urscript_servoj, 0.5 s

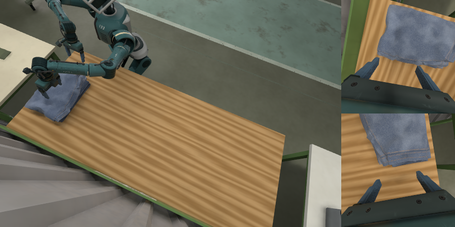R joints 121 -5 -89 88 105 -83 58, 365 144 184, 25 11 -96, 59 -81 6, 95. L joints 123 52 -101 69 103 -97 -32, 548 378 244, 24 -6 -97, -75 -64 -14, 99. Torso joints 250. Base. Camera 273 1110 1112, -26 -29 -92, -86 51 8
servoj([2.1052, -0.0958, -1.5603, 1.5416, 1.8408, -1.4538, 1.0143]) # right
rq_move(34) # right
servoj([2.1411, 0.9013, -1.7627, 1.2094, 1.7976, -1.6846, -0.5615]) # left
rq_move(26) # left
set_torso([0.250])
set_base([0.000, 0.000, 0.0000])

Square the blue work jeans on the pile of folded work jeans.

servoj([2.1133, 0.0821, -1.5175, 1.7938, 1.8380, -1.4090, 1.1145]) # right
rq_move(1) # right
